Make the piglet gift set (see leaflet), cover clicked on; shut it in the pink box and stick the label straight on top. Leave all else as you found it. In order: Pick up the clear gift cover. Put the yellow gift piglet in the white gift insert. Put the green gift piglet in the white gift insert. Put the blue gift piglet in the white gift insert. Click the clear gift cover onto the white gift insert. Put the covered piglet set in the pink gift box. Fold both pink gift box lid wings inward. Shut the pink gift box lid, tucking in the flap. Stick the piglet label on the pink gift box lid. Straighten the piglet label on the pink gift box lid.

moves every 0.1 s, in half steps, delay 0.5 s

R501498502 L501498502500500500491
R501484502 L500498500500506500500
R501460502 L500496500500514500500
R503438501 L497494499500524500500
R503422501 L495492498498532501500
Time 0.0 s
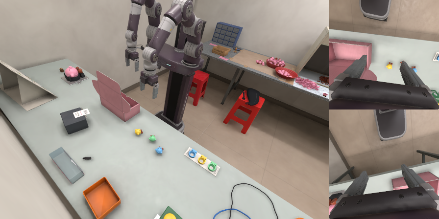C541 R454642519500600500574500433094e470521544 L491636433500600500574500432094e525531471

R500412500 L497492497500536500500
R500408500 L497492497500536500500
R500412500 L495494498500536500500
R500412500 L495494498500538500500
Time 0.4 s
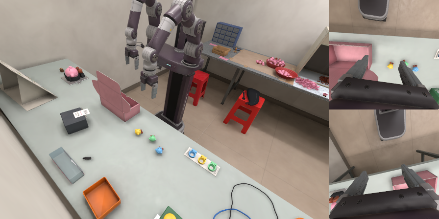C541 R454634519500600500574500433094e474517549 L491636433500600500566500425085e525531471

R501422502 L497494497500536500500
R501436502 L497492497500536500500
R501458502 L495492498500536500500
R501482502 L494494496500536500500
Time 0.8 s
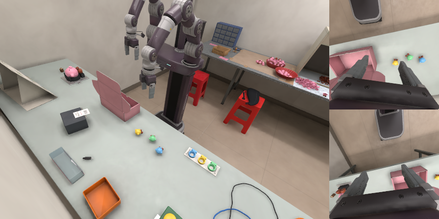C541 R454617519500600500574500433094e481512560 L490634432500600500546500411085e525531471

L494494496498536501500
L497492497498536501500
L497492497500536500500
L497492497500536500500
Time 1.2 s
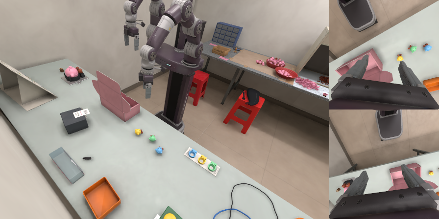C541 R454601520500600500574500433094e487509569 L489633431500600500519500402085e524531470

L497492497500536500500
L495492498500536500500
L495494498500536500500
L497494497500538500500
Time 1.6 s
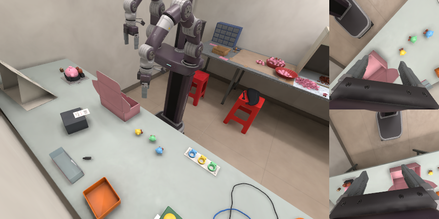C541 R454600520500600500574500433094e487509569 L487632430500600500491500400085e524531470

L496492495500536500500
L496492495500536500500
L497494497500532500500
L497496499500522500500
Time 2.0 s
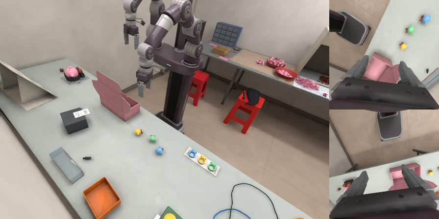C541 R454600520500600500574500433094e487509569 L486631429500600500464500407085e524531470

L498496501499512503500
hold
L503498501500502500500
hold
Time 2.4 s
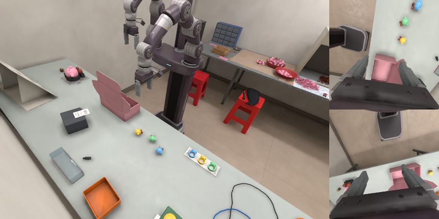C541 R454600520500600500574500433094e487509569 L485629428500600500439500421085e523532470

hold
L501498502
hold
L501496504
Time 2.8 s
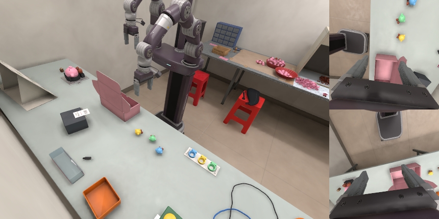C541 R454600520500600500574500433094e487509569 L484629427500600500433500426085e523532470

hold
R503498501
hold
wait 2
B505499500
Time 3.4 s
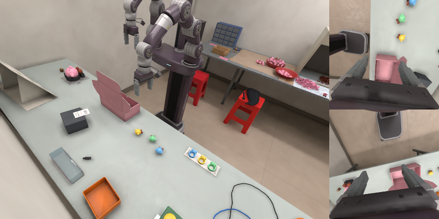C541 R454600520500600500574500433094e487509569 L484629427500600500432500426085e523532470

B513498501
B522497502
B531496503
B539495504
B545494505
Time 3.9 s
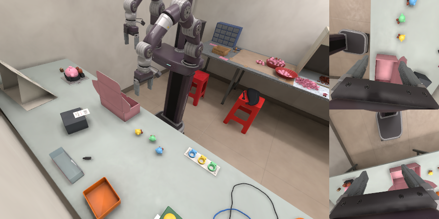C541 R454600519500600500574500433094e487509569 L484629427500600500432500426085e523532470

B551493505
L501498502 B556492505
B560492506
B562491506
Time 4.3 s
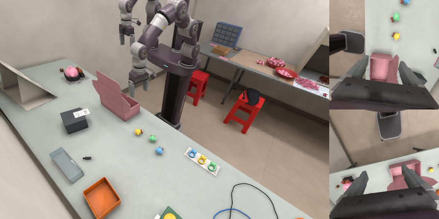C541 R446600512500600500575500434094e480509563 L477629420500600500433500426085e517532464

R501498502 B565491506
B564491506
B563492506
B560492506
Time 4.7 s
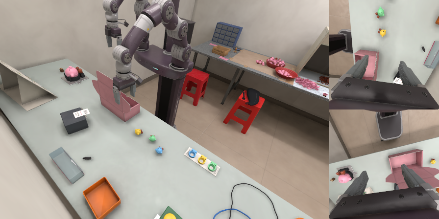C541 R429600495500600500576500435094e463509548 L461629404500600500434500425085e501532449

B557492505
B552493505
B546494504
B539494504
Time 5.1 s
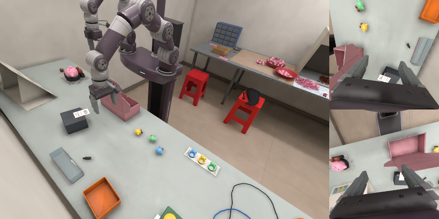C541 R405600472501600500577500436094e436509524 L439629382500600500436500423085e476532426

B532495503
B524497502
B515498501
B507499501
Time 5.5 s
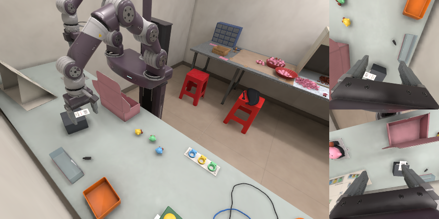C541 R390600457501600500578500438094e423509511 L425629367500600500437500423085e464532413

hold
hold
hold
hold
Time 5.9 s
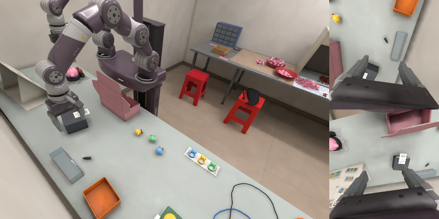C541 R381600448501600500579500438094e412509501 L417629358500600500437500422085e454531403

hold
hold
hold
hold
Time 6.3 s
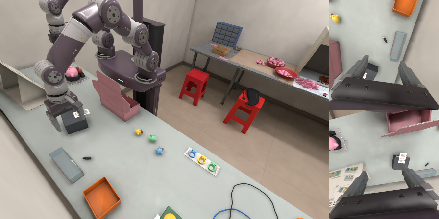C541 R381600447500600500579500438094e410509499 L417629357500600500437500422085e453531402

hold
L494516491
L486536482502500499500
L478554472503500497500
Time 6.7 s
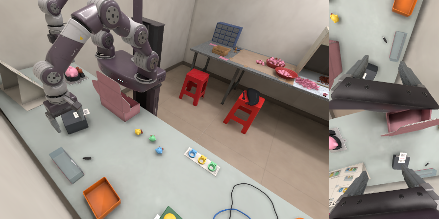C541 R380600447500600500579500438094e410509499 L417629357500600500437500422085e452532402

L471566466
L470574463500500500500
L469578461
L469576461
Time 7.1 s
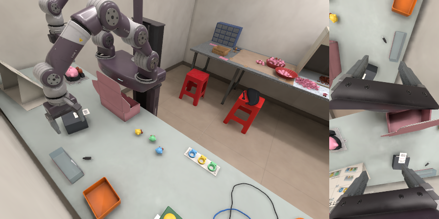C541 R381600447500600500579500438094e410509499 L415633355500600501437501422085e450535399

L471568464495500504500
L477556470
L483538479495498504500
L492518490
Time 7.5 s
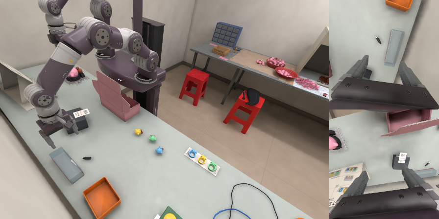C541 R380600447500600500579500438094e410509499 L410647348502600503437503422085e445547392

hold
hold
L501516504500502500495
L503536503
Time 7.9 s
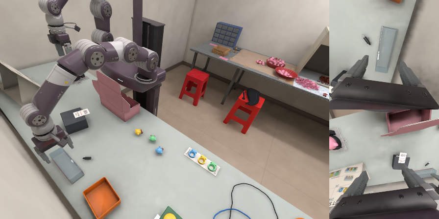C541 R380600447500600500579500438094e410509499 L404661340501600501438502422085e440563386

L503548503
L503554503
L503552503
L501548504
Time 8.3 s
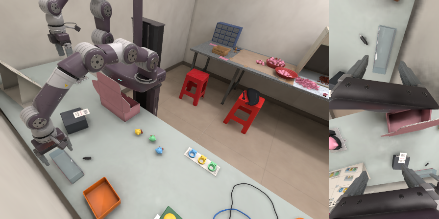C541 R381600447500600500579500438094e410509499 L403662340500600500438500422085e439566385

L501540502
L501532502
L501518502
hold
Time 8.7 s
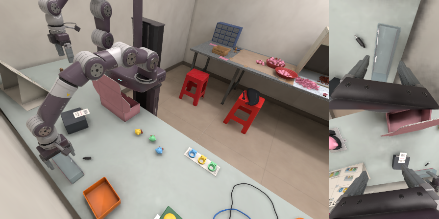C541 R380600447500600500579500438094e410509499 L404674340500600501437501422080e438573384

hold
L503496501498500501460
L503498501498500501460
L501498502500500500460
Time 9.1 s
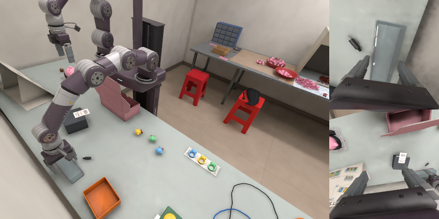C541 R380600447500600500579500438094e410509499 L404683340500600501437501422080e438582383

L500502500500500500490
L500500500500500500490
L500500500500500500490
hold
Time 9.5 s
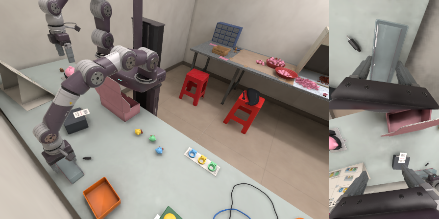C541 R381600447500600500579500438094e410509499 L404682340500600500437500422060e438581383

hold
hold
hold
L501476502
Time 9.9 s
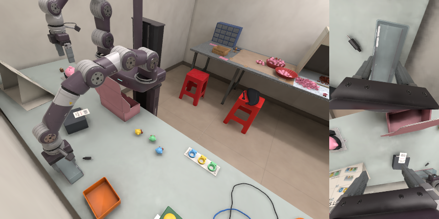C541 R380600447500600500579500438094e410509499 L404682340500600500437501422060e438582383

L503450501
L508424503
L516412507
L542420513
L569442522
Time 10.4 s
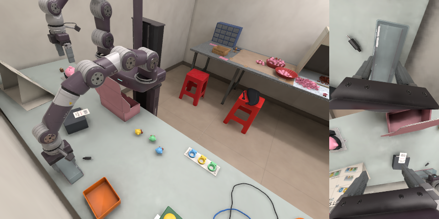C541 R380600447500600500579500438094e410509499 L404682340501600501437501422060e438582383

L586458526
L593472527
L597478526
L597478528
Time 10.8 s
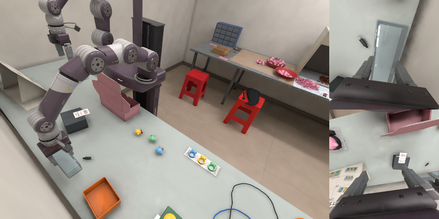C541 R380600447500600500579500438094e410509499 L406666341500600499437499422060e440568384

L596478530
L591480528
L581482524
L561486518
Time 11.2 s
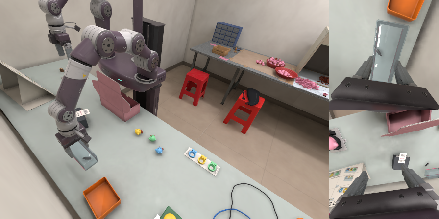C541 R381600447500600500579500438094e410509499 L425658346499600500437499422060e449552387

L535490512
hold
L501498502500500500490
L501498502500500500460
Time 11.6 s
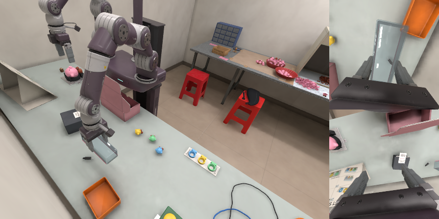C541 R381600447500600500579500438094e410509499 L445654352499600500437499422060e461541390

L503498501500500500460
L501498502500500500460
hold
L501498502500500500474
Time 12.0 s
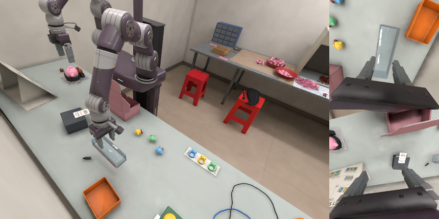C541 R381600447500600500579500438094e410509499 L451653354500600500437500422050e466538391

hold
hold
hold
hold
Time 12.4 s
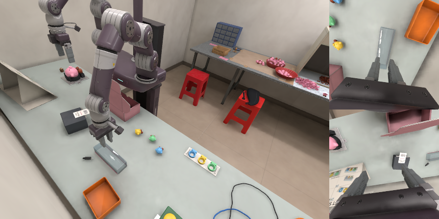C541 R381600447500600500579500438094e410509499 L451653354500600500437500422012e466538391

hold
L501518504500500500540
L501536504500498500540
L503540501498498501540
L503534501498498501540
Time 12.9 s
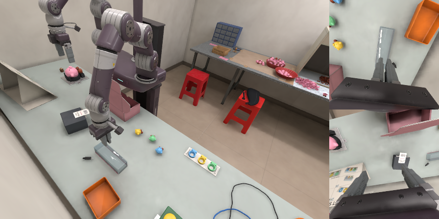C541 R381600447500600500579500438094e410509499 L451653354500600500437500422007e466538391

L501518502500498500535
L501504502
hold
hold
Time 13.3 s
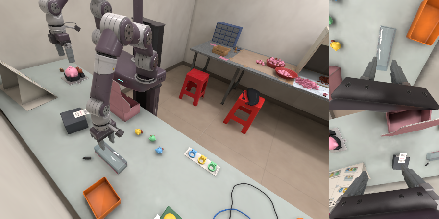C541 R381600447500600500579500438094e410509499 L451658354500600501438500421050e465541389

L501516502498500501495
L501534502
L501548502
L501554502
L501554502
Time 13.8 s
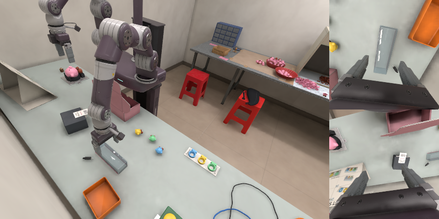C541 R381600447500600500579500438094e410509499 L451662354500600500439500421084e464544387

L501548502
L501540502
L501532504
L501518502
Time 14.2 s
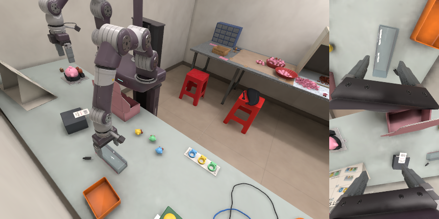C541 R381600447500600500579500438094e410509499 L451669354500600500439500421079e463549384

hold
hold
L501498504500500500460
L501498502500500500460
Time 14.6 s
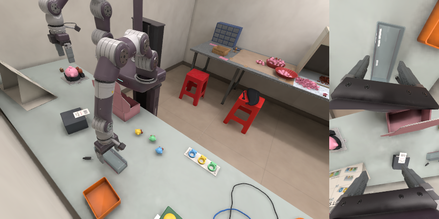C541 R381600447500600500579500438094e410509499 L451681354500600500439500421079e462560380

L501498502500500500460
L501500502500500500460
L499498503500500500490
L499498503500500500490
L501498502500500500490
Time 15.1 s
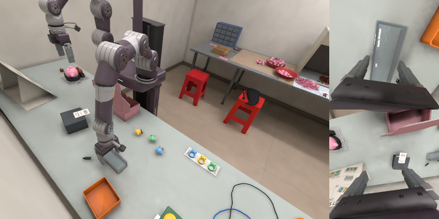C541 R381600447500600500579500438094e410509499 L451682354500600500439500421079e461561380

hold
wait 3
L501476502
L501450502
L501430502
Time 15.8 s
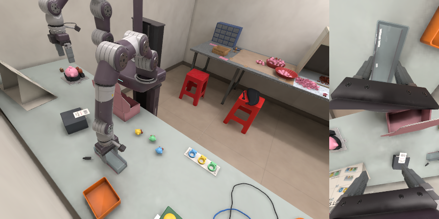C541 R381600447500600500579500438094e410509499 L451682354500600500439500421058e461561380

L501418502
L501414502
L499416503
L499430503
L501448502
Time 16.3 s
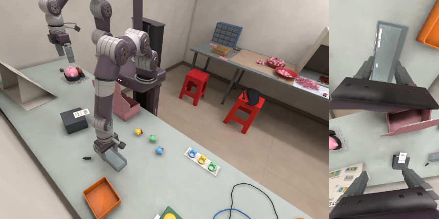C541 R381600447500600500579500438094e410509499 L451673354500600500439500421058e463553383

L500470500
L501488502
hold
hold
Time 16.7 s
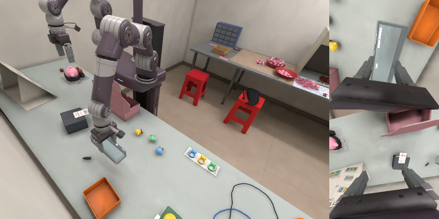C541 R381600447500600500579500438094e410509499 L451657354500600499439499421058e465542388

hold
L501498502 B499503500
B496508500
B493514500
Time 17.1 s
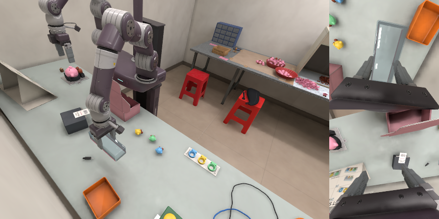C541 R381600447500600500579500438094e410509499 L451652354500600500439500421058e466538391

B491520500
B488526501
B485531501
B483537500
B481541500
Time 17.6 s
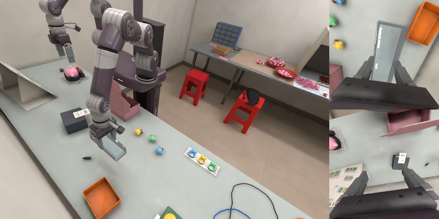C541 R381600447501600500579500438094e412509499 L452652353500600500439500421058e468538391

B479545501
B476550501
B475553501
B473556501
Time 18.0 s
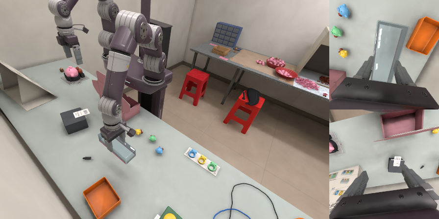C541 R394600444501600500579500438094e424509496 L464652351500600500439500421058e480538388

B472559501
B471562501
B471564501
B470565501
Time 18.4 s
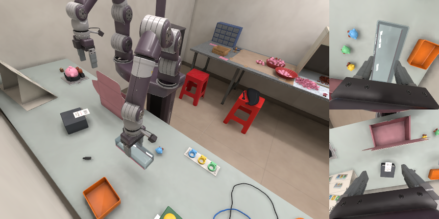C541 R415600439501600500579500439094e445509491 L486652346500600500439500421058e501538383

B469565501
B469565501
B470565501
B470564501
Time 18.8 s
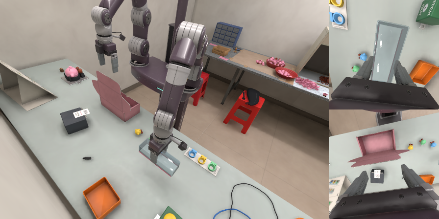C541 R443600432500600500579500439094e472509484 L514652339500600500439500421058e529538377

B470563501
B471561501
B473558501
B474555500
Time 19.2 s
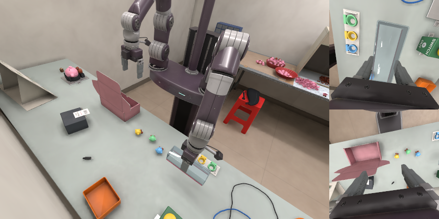C541 R474600424500600500579500439094e503509477 L546652332500600500440500420058e560538370

B475552500
B478548501
B480544501
B482539501
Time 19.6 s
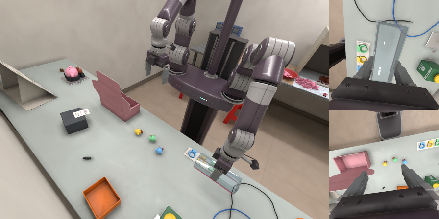C541 R504600417500600500579500439094e533509470 L576652325500600500440500420058e590538363

B484533500
B487528500
B489523500
B492518500
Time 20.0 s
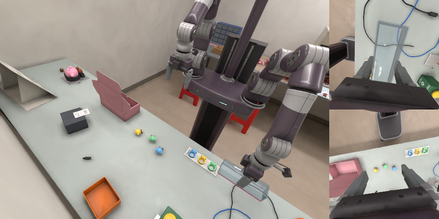C541 R532600411500600500580500439094e563509463 L604652319500600500440500420058e621538356

B494512501
B497506501
hold
hold
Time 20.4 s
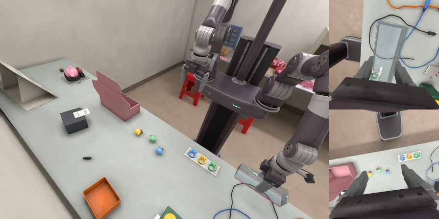C541 R546600408500600500580500440094e575509460 L618652316500600500440500420058e632538354

hold
hold
hold
R486516502499502503476
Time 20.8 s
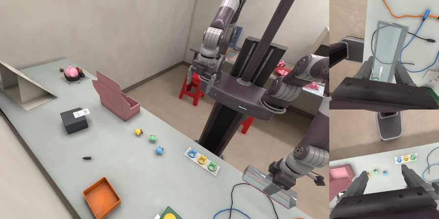C541 R553600406500600500580500440094e581509459 L625652314500600500440500420058e638538352

R463536504500506506500
R443554503499508509500
R432566502498508512500
R427572501498508512500
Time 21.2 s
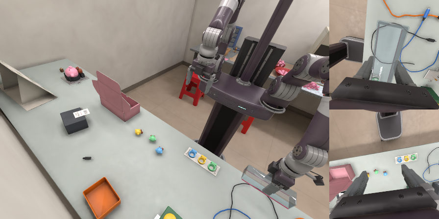C541 R552600406500600500580500440094e581509459 L624652314500600500440500420058e638538352

R425572502496508512500
R425572502494508513500
R425574502492506512500e436530454
R425574502490506513500e432536459
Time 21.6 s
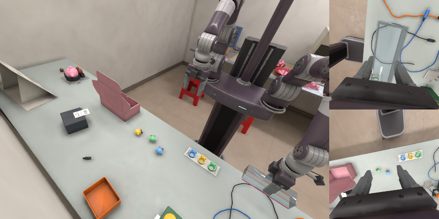C541 R543609406496600500577503436070e574511450 L624652314500600500440500420058e638538352

R427572501488506513500e433542467
R426570499486504512500e433550473
R426570498486504512500e431554478
R426572499484504513500
